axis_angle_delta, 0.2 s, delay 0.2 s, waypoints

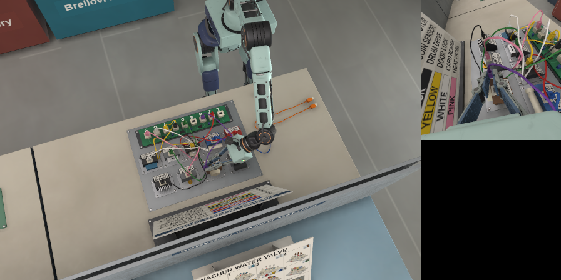R 605 -337 92, -2 -76 -64, -100 2 0, 11. Base. Camera 1027 -538 1550, -34 15 -93, 34 94 3

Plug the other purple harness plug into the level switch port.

position: 0.1 1.0 0.3; rotation: -0.31 -0.37 0.88 0.5; gripper: 0.0
base: 0.0 0.0 0.0
